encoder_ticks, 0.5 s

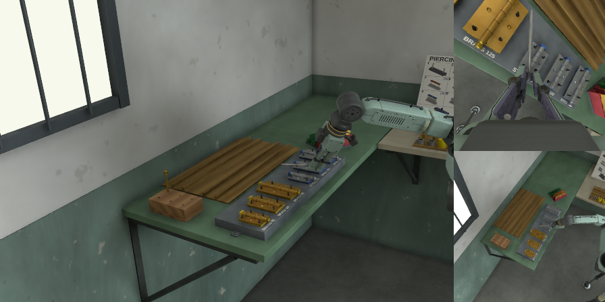R joints 81 91 -71 121 79 -87 1, 712 -173 104, 48 -8 -88, 51 -78 35, 11. Torso joints 617. Base. Camera 94 1171 768, 54 -75 -38, -82 -56 -6
2974,3081,1245,3420,2944,1056,2063,11,617,0,0,2048

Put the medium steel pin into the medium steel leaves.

3141,3051,1244,3392,3088,989,2242,8,615,0,0,2048
